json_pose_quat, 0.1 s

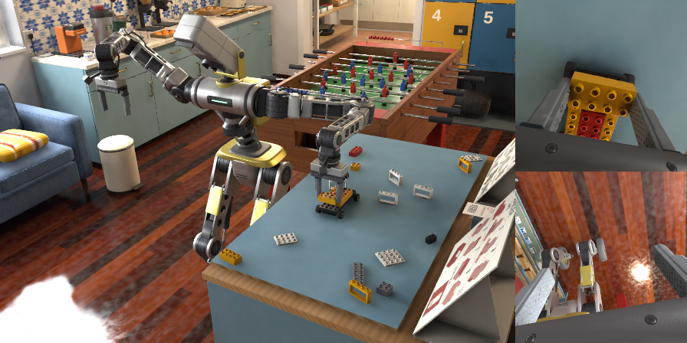R 377 -272 1141, 0 0 -100, 0 -100 0, 110. L 221 510 907, 0 0 -100, -1 -100 0, 62. Base. Camera 1541 1151 1743, -73 -51 -45, -55 83 -5
{"right": {"position": [0.377, -0.272, 1.141], "rotation": [0.000, 1.000, 0.000, 0.000], "gripper": 0.110}, "left": {"position": [0.221, 0.510, 0.907], "rotation": [0.001, 1.000, -0.003, 0.001], "gripper": 0.062}, "base": [0.000, 0.000, 0.000]}

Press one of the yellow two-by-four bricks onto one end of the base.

{"right": {"position": [0.377, -0.273, 1.141]}, "left": {"position": [0.217, 0.512, 0.894], "rotation": [0.002, 1.000, 0.001, 0.005], "gripper": 0.052}}
